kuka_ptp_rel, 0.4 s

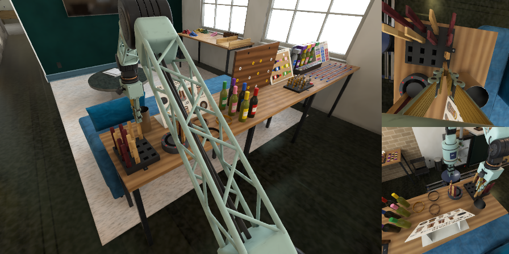R joints 8 54 68 0 57 -98, 994 -134 182, 0 0 -100, 100 1 0, 9. Torso joints 152. Base. Camera 51 159 810, 65 -47 -59, -59 -81 0

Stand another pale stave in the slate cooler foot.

PTP_REL {A1 0.00, A2 -0.65, A3 -0.39, A4 0.00, A5 1.03, A6 -0.01}
GRIP(0.0)
